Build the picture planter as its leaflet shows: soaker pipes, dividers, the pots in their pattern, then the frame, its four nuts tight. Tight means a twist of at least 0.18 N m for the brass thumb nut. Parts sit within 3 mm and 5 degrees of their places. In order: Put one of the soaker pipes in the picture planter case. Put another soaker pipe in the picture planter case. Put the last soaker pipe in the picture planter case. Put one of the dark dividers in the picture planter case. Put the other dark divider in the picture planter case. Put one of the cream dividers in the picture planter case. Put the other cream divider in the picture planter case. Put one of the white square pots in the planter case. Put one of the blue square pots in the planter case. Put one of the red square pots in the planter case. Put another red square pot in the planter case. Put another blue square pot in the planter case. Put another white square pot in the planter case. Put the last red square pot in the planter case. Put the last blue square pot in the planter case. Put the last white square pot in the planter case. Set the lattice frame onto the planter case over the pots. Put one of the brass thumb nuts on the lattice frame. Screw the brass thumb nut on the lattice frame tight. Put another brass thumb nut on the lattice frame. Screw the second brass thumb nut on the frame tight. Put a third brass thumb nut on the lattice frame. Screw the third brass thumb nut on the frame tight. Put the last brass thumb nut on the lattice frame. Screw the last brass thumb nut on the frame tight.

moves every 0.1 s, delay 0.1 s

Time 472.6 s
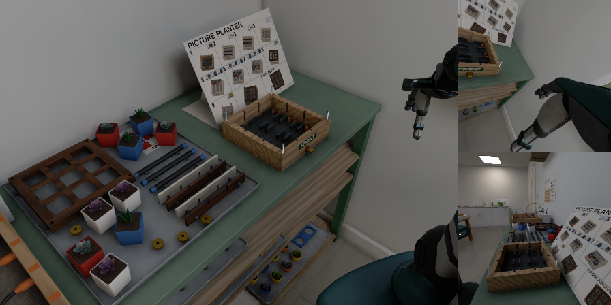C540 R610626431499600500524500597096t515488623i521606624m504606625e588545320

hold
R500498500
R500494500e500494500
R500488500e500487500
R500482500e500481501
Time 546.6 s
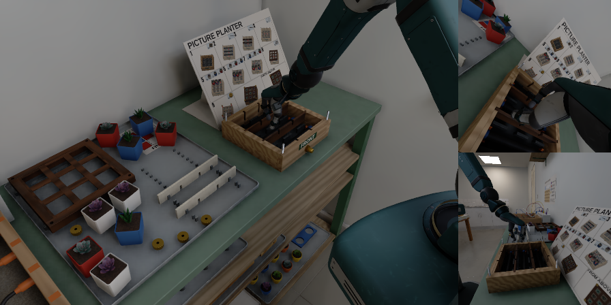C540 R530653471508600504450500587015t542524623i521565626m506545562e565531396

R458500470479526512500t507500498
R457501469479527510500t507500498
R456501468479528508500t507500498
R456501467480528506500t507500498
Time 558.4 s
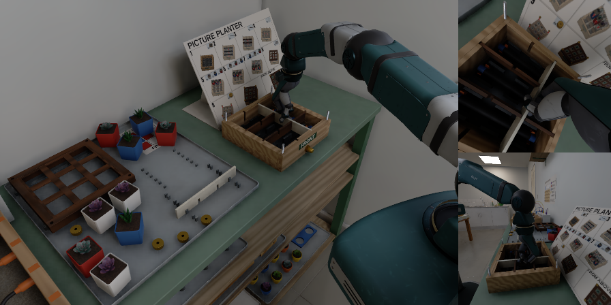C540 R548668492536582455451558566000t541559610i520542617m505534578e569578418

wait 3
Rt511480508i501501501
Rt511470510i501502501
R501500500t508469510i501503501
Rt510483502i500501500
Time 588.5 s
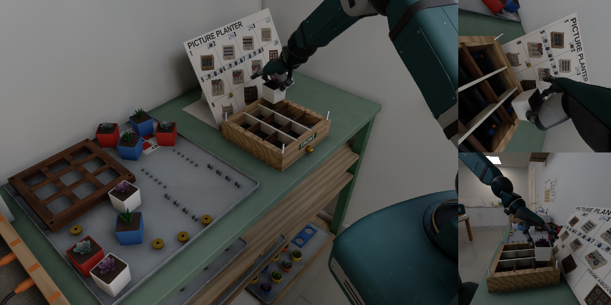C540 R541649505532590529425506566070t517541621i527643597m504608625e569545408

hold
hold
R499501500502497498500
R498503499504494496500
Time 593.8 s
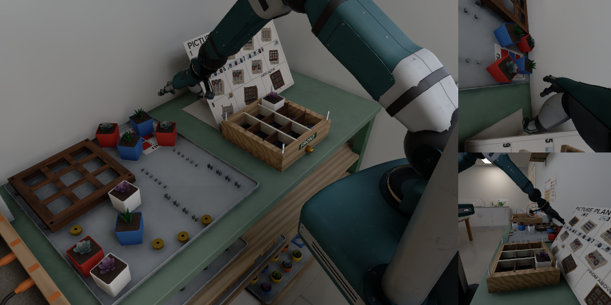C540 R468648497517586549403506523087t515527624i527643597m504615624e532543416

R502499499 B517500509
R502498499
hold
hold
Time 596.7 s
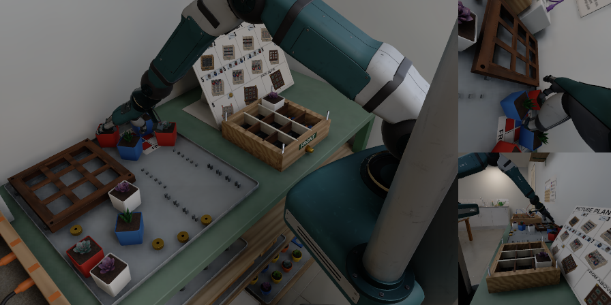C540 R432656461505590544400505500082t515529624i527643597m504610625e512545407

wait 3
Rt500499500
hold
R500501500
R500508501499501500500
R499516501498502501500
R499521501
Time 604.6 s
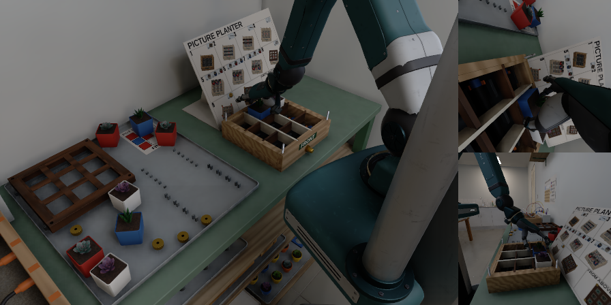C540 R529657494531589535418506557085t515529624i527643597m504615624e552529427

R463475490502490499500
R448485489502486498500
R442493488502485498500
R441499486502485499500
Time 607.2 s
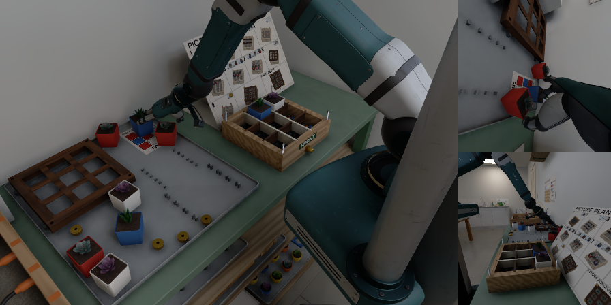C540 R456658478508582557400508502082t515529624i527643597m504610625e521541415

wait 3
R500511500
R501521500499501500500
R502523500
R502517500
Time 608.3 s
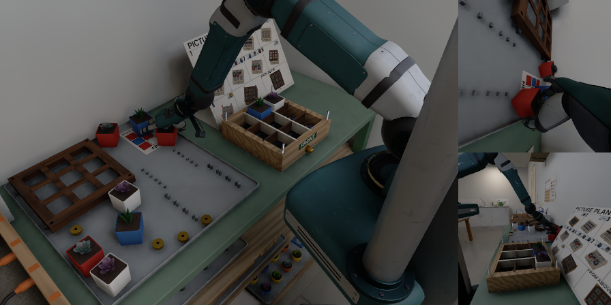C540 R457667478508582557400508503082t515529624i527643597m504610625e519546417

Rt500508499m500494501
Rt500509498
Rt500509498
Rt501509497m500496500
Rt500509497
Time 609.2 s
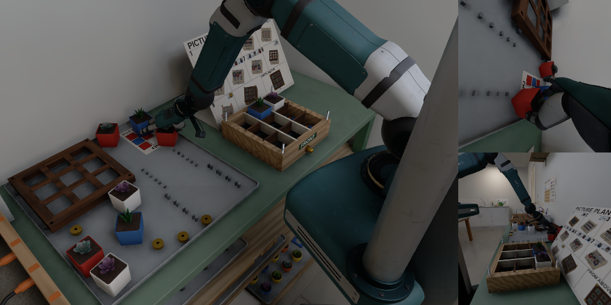C540 R457667478508582557400508503070t517540622i527643597m504608625e519546417

Rm501494501
hold
hold
R500500500496504501500
R499500500491509503500
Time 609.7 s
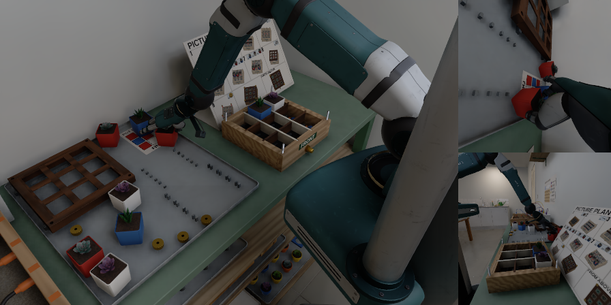C540 R457667478508582556400508504070t517540622i527643597m504608625e519546417

R499500499488513504500
R499501499486516505500
R498500499485518506500
R498501499485519507500
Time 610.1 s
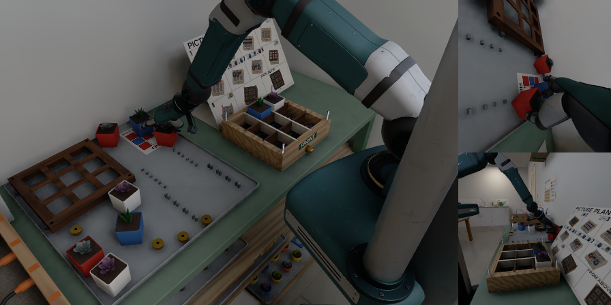C540 R457667477512592538403503522070t516541622i527643597m504608625e519546418

R499501499486519508500
R499500499487519508500
R499500499490516508500
R499501499492513506500
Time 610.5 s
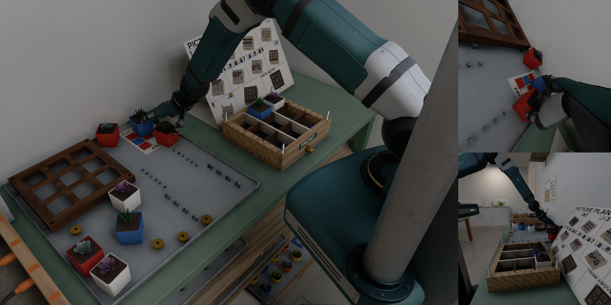C540 R456667475509598517412500547070t517541622i527643597m504608625e520547418

R500501499495507504500
R500499500499502501500
R500488500503495498500
R501475501505491495500
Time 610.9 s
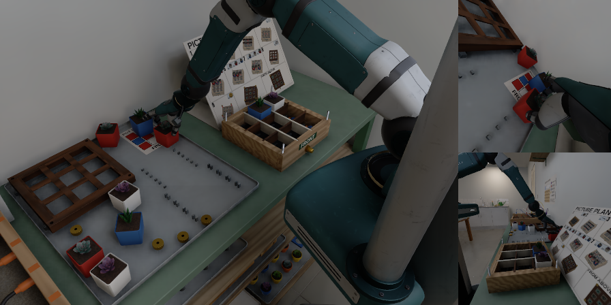C540 R456666475506599513415499553070t517541622i527643597m504608625e520546418

R501457500504493496500
R504446501502497498500
R517447502501500499500
R533457503501502499500
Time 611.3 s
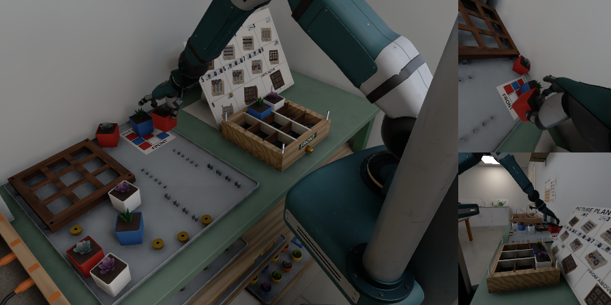C540 R459646476509598518412500548070t517541622i527643597m504608625e527532413

R547475504501504499500
R557490506501506499500
R561499507501507498500
R562500507501507498500
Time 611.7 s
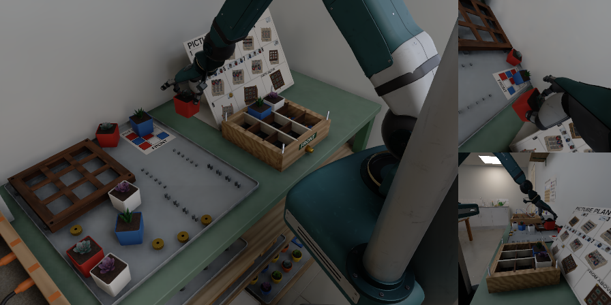C540 R480640477512598519416500554070t517541622i527643597m504608625e538522410

R563500507501508498500
R563501507502508498500
R562505507501508498500
R558510506501508498500
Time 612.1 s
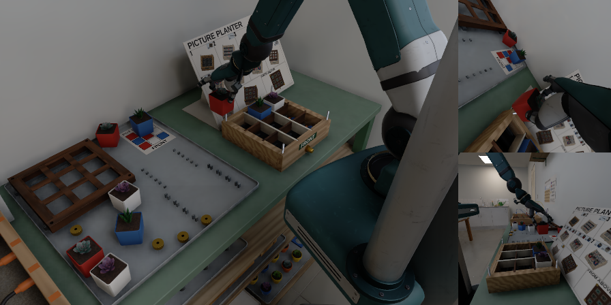C540 R502640479516597519422500562070t517541622i527643597m504608625e546518410

R540521505501506498500
R520528503
R507521502
R503508501
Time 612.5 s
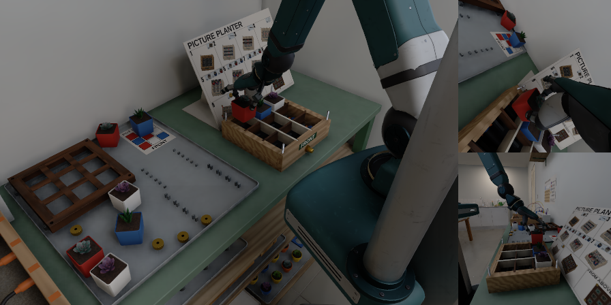C540 R516650481519596519426501567070t517541622i527643597m504608625e550520416

hold
hold
R500505501501498498500
R500510501503495497500
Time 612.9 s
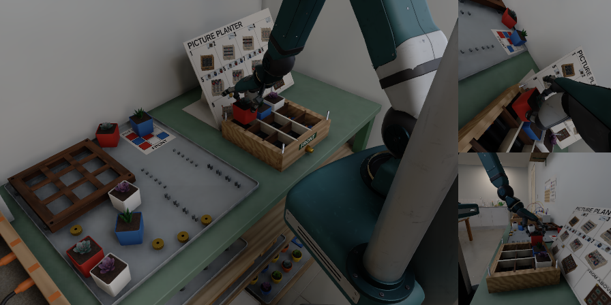C540 R516650481519596520425502566070t517541622i527643597m504608625e550521417

R500517500
R500522500502498499500
R500520500
R500514500
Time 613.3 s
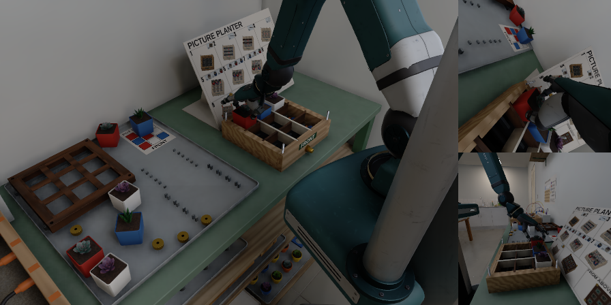C540 R516658481521595523423502563070t517541622i527643597m504608625e548525420

R501508501500500500500
R501506501
R501503501
hold
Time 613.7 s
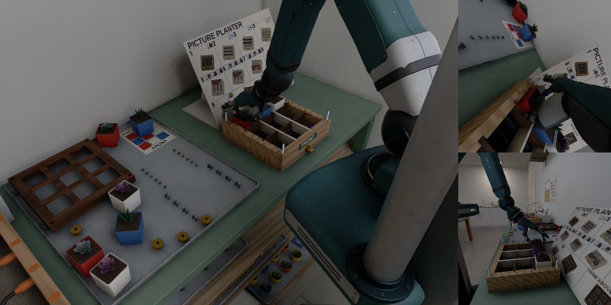C540 R517661482521595523423502563070t517541622i527643597m504608625e546528423

hold
hold
Rt498497500m500505499
Rt497498499m500506499
hold
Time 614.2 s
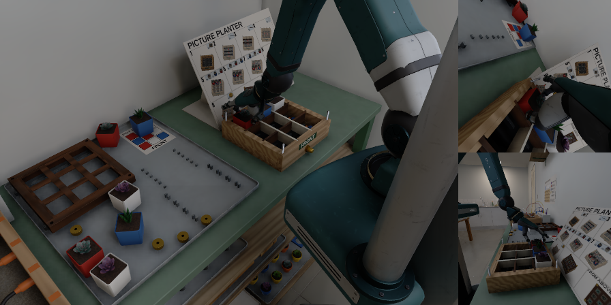C540 R517661481521595523423502564073t516539621i527643597m504612624e546528423

Rt498497499m500504499
Rt500493502m500501500
Rt501496502m500499501
Rt502498501
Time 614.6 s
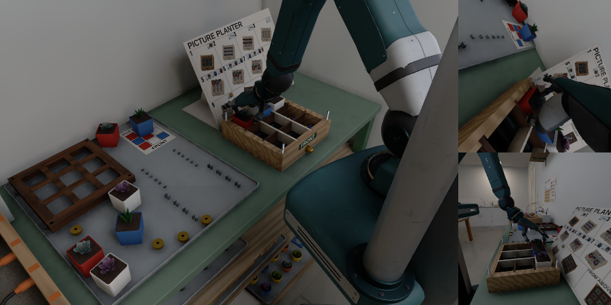C540 R517661481521595523423502564080t515534622i527643597m504614624e546528423

Rt501499501
Rt500497501
Rt500496502
Rt500496502
Rt500497501
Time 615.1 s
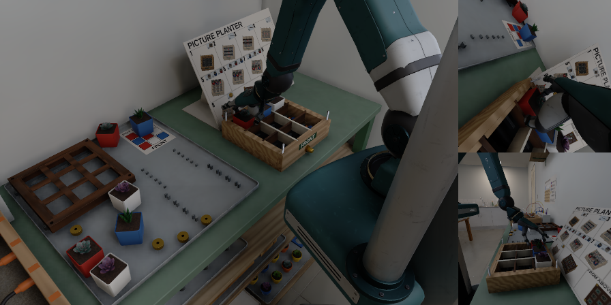C540 R517661481521595523423502564083t515530624i527643597m504613625e546528423

R500498500
R501487499
R499475498
R484470498501496499500
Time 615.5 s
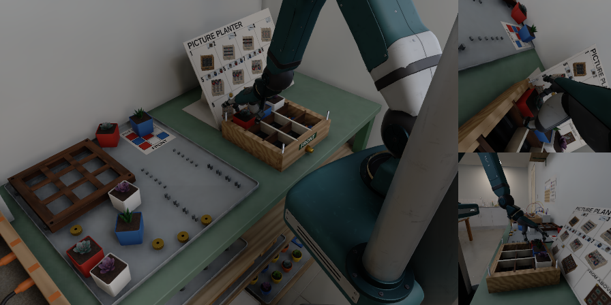C540 R517658481521595523423502563084t515529624i527643597m504613625e547527422

R466474498501491499500
R452483498502488498500
R445491498502486498500
R442497497503486498500
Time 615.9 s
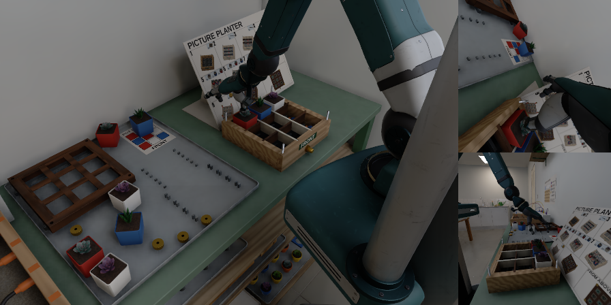C540 R499648481519594529414502550085t515529624i527643597m504613625e543523415

R441499497503486498500
R440500496503487499500
R440500496503487499500
R441500496503487499500
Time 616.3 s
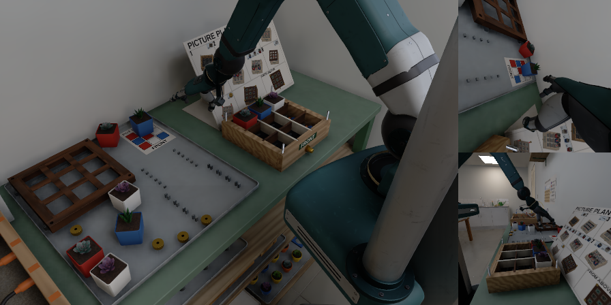C540 R475648480516592536406503533085t515529624i527643597m504613625e533529414

R441500496503488499500
R441501496503489499500
R441501496504489499500
R441500496504489500500
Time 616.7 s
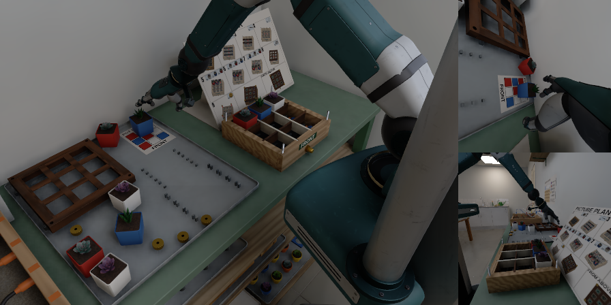C540 R454648479512590541402505519085t515529624i527643597m504613625e525535414

R441500496504490500500
R442501496504490500500
R442503496504490499500
R443507496503491499500
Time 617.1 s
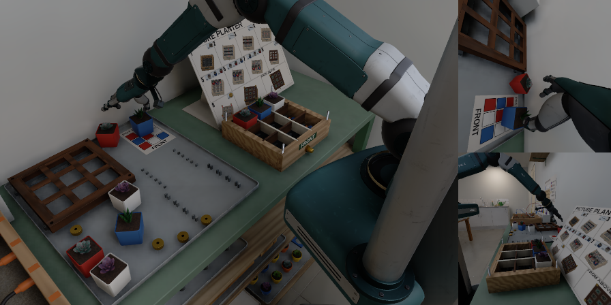C540 R429648478507588547400505504085t515529624i527643597m504613625e515547413

R447512497503492500500
R464521498503495501500
R483527498502497501500
R496519499
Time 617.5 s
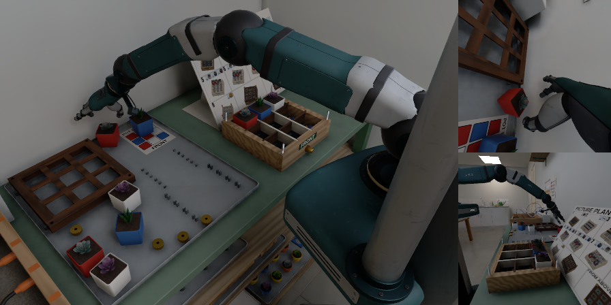C540 R411655478503586551400507495085t515529624i527643597m504613625e506567412

hold
hold
R500500500
hold
Rt500486500m500497500
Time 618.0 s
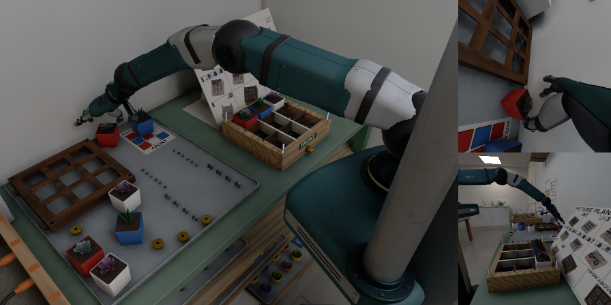C540 R411658477502586551400506494085t515529624i527643597m504613625e505571413

Rt500501500
Rt500502500
hold
hold
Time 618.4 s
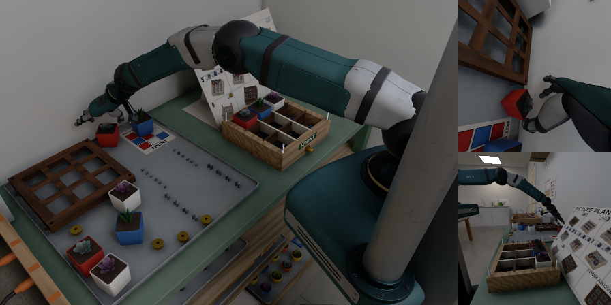C540 R411658478502586551400506494085t515527625i527643597m504610625e505571413

hold
hold
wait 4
R501511500499501499500
R502521500498501499500
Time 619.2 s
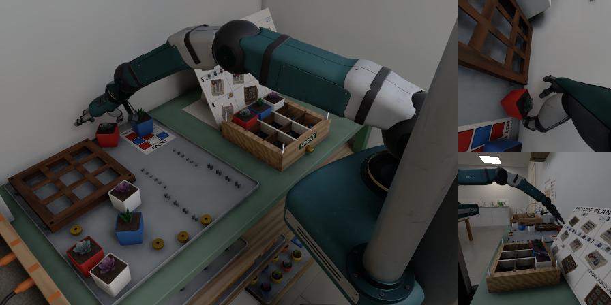C540 R411658478502586551400506494083t515529625i527643597m504610625e505571413

R502523500498501499500
R502517500
R502509500
hold
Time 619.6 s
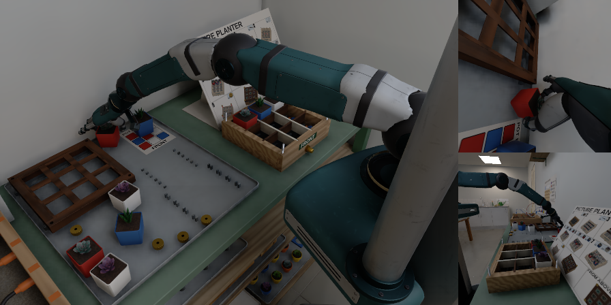C540 R412667477504587549400507495083t515529625i527643597m504610625e504578413

hold
Rt500506499m500495501
Rt500509498
Rt500509498m500494501
Rt501509498
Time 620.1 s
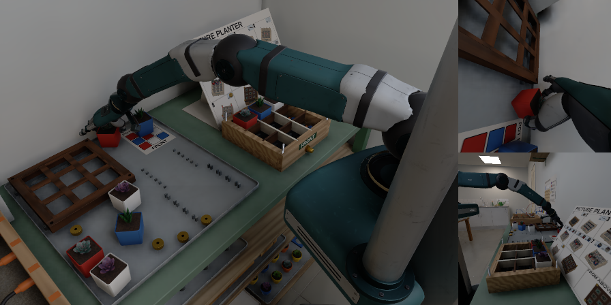C540 R412667477504587549400507495075t515535623i527643597m504607625e504578413

Rt501508498m500497500
Rt501509498m500496501
Rt501509497m500495501
hold
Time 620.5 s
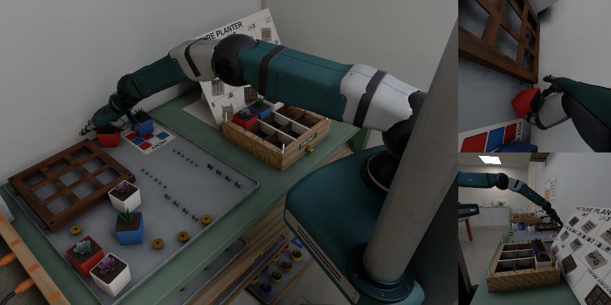C540 R412667477504587549400507495071t516539623i527643597m504607625e504578413

hold
R500500499497503501500m500494501
R500500499494507502500
R499501499491510502500
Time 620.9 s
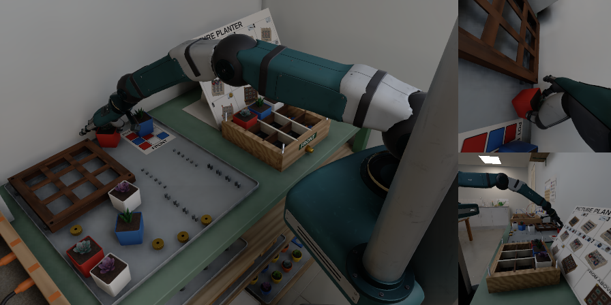C540 R412667477505588548400507497070t516541622i527643597m504608625e504578413

R499501499489512502500
R499501499490512502500
R500501500492510502500
R500501500
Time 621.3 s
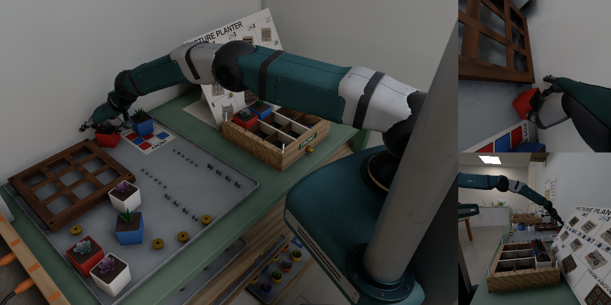C540 R411667476508594533401504513070t516541622i527643597m503609625e505582414

R500499500
R501488500502497499500
R501473500505494499500
R500454500504495499500
